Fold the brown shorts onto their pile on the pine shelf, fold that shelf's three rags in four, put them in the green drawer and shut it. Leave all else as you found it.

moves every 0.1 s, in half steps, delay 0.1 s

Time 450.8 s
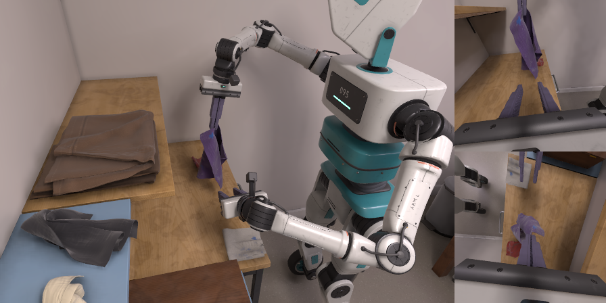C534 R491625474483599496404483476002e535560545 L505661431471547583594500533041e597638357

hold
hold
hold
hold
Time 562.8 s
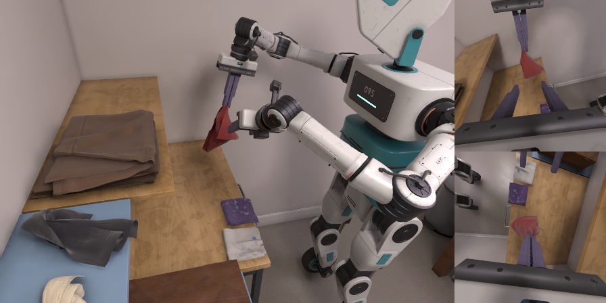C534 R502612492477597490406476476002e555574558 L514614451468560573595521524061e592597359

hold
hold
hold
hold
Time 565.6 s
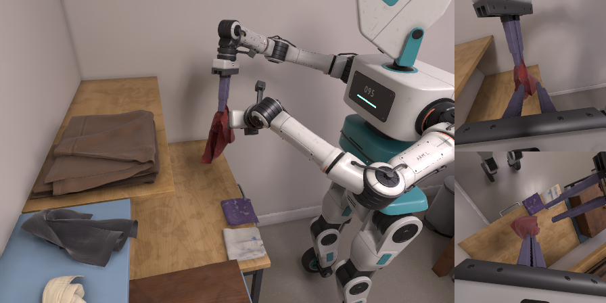C534 R499615487494597476464475410002e553577551 L511619469475557578597509524032e584601371

R498502496500478500500 L495504515
R498500499500486500500 L498502509501500498500
L500500503501500498497
L500500500
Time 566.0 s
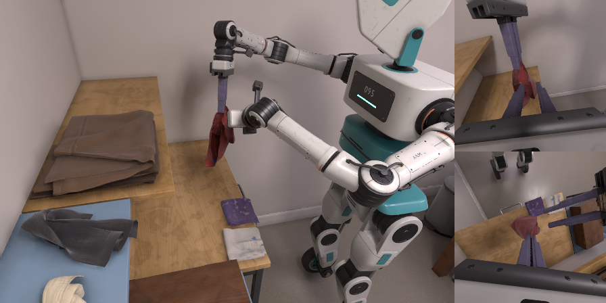C534 R499615486498597475476475406002e552577550 L510619471476556579597507524032e583601373

hold
hold
hold
hold
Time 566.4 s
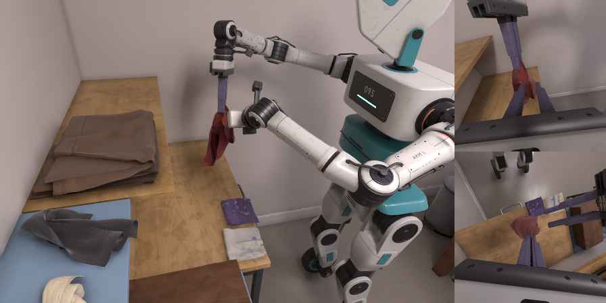C534 R499615486498597475476475406002e552577550 L510619471476556579597507524029e583601373

hold
hold
hold
hold
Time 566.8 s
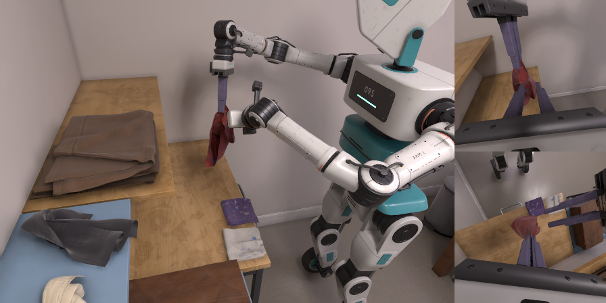C534 R499615486498597475476475406002e552577550 L510619471476556579597507524029e583601373

hold
hold
hold
R500500500500498500500
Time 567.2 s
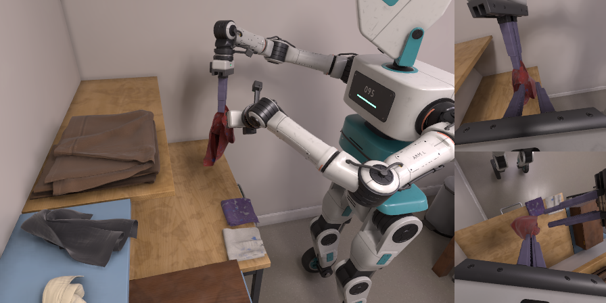C534 R499615486498597475476475406002e552577550 L510619471476556579597507524029e583601373

L500502503500500500491
L498504509
L497508513
L494512516
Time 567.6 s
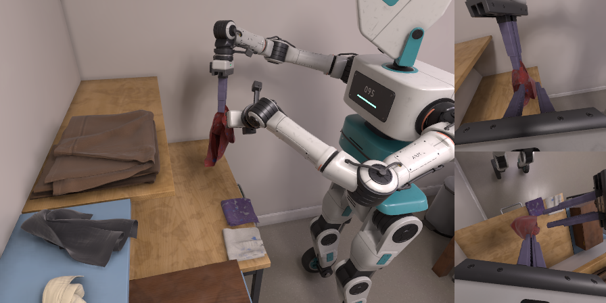C534 R499615486498597475477475406002e552577550 L510620473476556579597507524024e583602374

L496512517
L497512519
L496512517
L496512517
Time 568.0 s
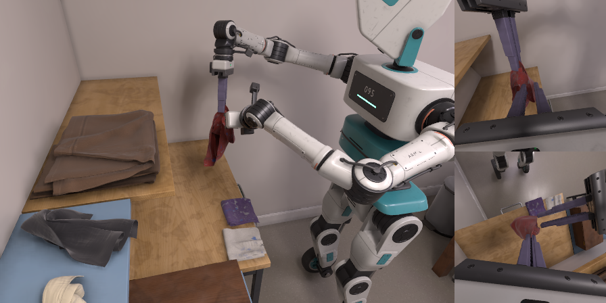C534 R499615486498597475477475406002e552577550 L508623477476556579597506524020e581603377

L496512517
L496512517
L495510515
hold
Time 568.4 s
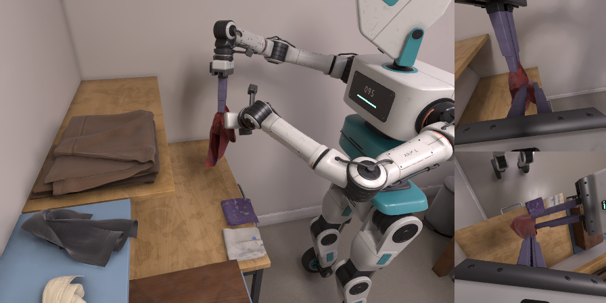C534 R499615486498597475477475406002e552577550 L507625481476556579597506524020e580604380

hold
hold
hold
hold
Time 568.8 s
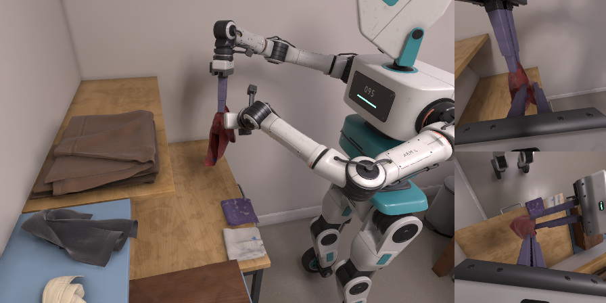C534 R499615486498597475477475406002e552577550 L507626481476556579597507524020e580604380

hold
hold
hold
L500500500500500500497
